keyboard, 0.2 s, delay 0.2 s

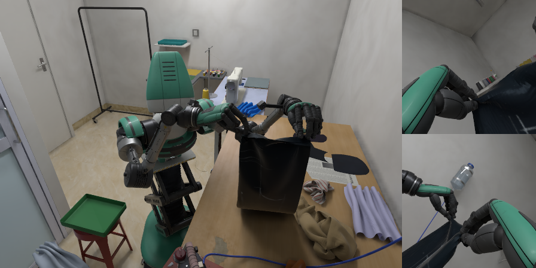R 123 355 623, 78 57 -26, 54 -82 -18, 0, tips 15 40 124, 23 49 124, 6 48 124, -10 43 56, -22 42 51. L 279 354 590, -6 47 -88, 2 88 47, 0, tips 15 -37 125, 22 -51 126, 3 -51 125, -13 -47 122, -27 -49 109. Base. Camera 1731, -1 51 86, 100 1 0

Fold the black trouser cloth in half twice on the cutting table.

R> d11 f13 w22 i1 q1 j1 L> d12 f13 w22 i1
